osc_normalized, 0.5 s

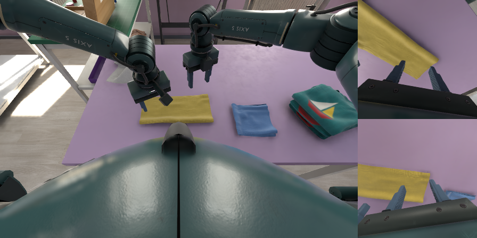R 527 -78 912, -5 -5 -100, 43 -90 3, 62. L 419 84 909, 14 1 -99, -42 91 -5, 62. Base. Head 0 57. Camera 99 0 1309, 54 0 -84, 0 -100 0

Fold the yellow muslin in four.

[-0.040, 0.216, -0.101, 0.015, 0.100, -0.482, -0.12, -0.080, -0.200, -0.101, 0.062, -0.013, -0.476, -0.12, 0.000, 0.000, 0.000, 0.000, 0.000]
